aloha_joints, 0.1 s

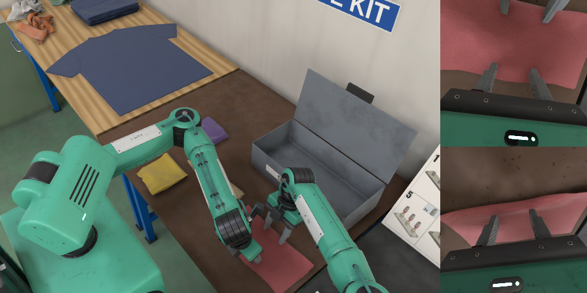R joints 90 30 -95 96 -75 93 -115, 534 -110 30, -31 0 -95, 0 -100 0, 54. L joints 87 2 -94 112 69 -94 110, 433 -108 32, 31 0 -95, 1 -100 0, 57. Torso joints 509. Base. Camera 49 -481 1012, 43 55 -71, 78 -63 -2
[1.521, 0.042, -1.634, 1.957, 1.197, -1.641, 1.925, 0.52, 1.562, 0.532, -1.657, 1.678, -1.305, 1.617, -2.000, 0.49, 0.509, 0.000, 0.000, 0.000]

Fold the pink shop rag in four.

[1.507, 0.047, -1.651, 1.953, 1.176, -1.626, 1.913, 0.52, 1.546, 0.533, -1.663, 1.679, -1.321, 1.603, -2.001, 0.49, 0.509, 0.000, 0.000, 0.000]
